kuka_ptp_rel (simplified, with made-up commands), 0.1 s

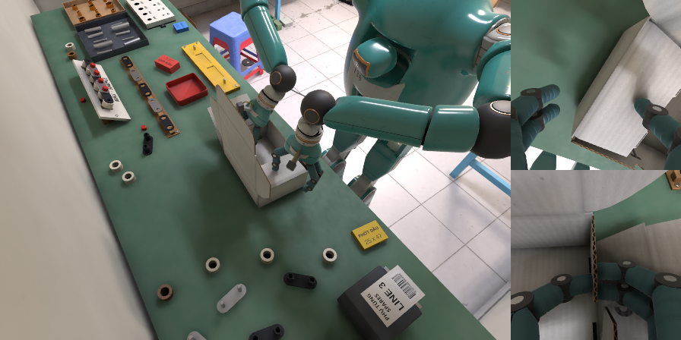R joints 98 45 -99 106 -129 71 10, 547 -120 40, 57 -14 -81, -12 -99 8, 0, tips 0 -9 129, 12 6 131, -12 5 131. L joints 99 50 -88 94 -89 72 0, 515 107 88, 14 -3 -99, 40 -91 9, 81, tips 0 51 146, 12 -46 147, -12 -47 147. Torso joints 477. Base. Camera 842 424 751, -32 -48 -82, -83 56 -1

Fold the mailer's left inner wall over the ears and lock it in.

R: PTP_REL {A1 -0.03, A2 0.08, A3 -0.01, A4 0.02, A5 -0.02, A6 -0.06, A7 -0.02}
L: PTP_REL {A1 -0.85, A2 1.06, A3 -0.02, A4 1.70, A5 -2.85, A6 -2.83, A7 -0.90}
L: GRIP(73.4)
L: SET_index({index_x 0.0, index_y 1.5, index_z -3.3})
L: SET_middle({middle_x 0.0, middle_y 3.1, middle_z -2.0})
